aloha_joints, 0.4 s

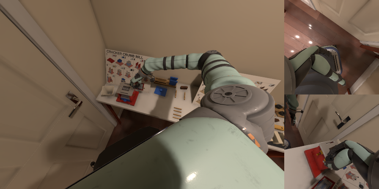R joints 50 61 -70 94 111 -46 -30, 443 -198 1011, 0 0 -100, 32 95 0, 17, tips 13 24 104, 18 53 105, 3 54 105. L joints -7 9 -22 31 92 -17 68, 160 205 618, 53 -68 -51, 27 -43 86, 81, tips 13 10 103, 18 -89 104, 3 -90 105. Torso joints 444. Base. Head -29 57. Camera 53 -34 1563, 47 -26 -84, -48 -88 0
[-0.121, 0.155, -0.384, 0.546, 1.607, -0.303, 1.178, 1.00, 0.013, 0.010, 0.103, 0.018, -0.089, 0.104, 0.003, -0.090, 0.105, 0.874, 1.061, -1.220, 1.646, 1.932, -0.804, -0.516, 0.21, 0.013, 0.024, 0.104, 0.018, 0.053, 0.105, 0.003, 0.054, 0.105, 0.444, 0.000, 0.000, 0.000, -0.499, 0.999]

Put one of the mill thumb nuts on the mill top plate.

[-0.121, 0.155, -0.383, 0.546, 1.608, -0.304, 1.177, 1.00, 0.013, 0.010, 0.103, 0.018, -0.089, 0.104, 0.003, -0.090, 0.105, 0.983, 0.827, -1.177, 1.350, 2.176, -1.107, -0.789, 0.03, 0.013, 0.038, 0.100, 0.017, 0.044, 0.102, 0.004, 0.049, 0.103, 0.444, 0.000, 0.000, 0.000, -0.499, 0.999]
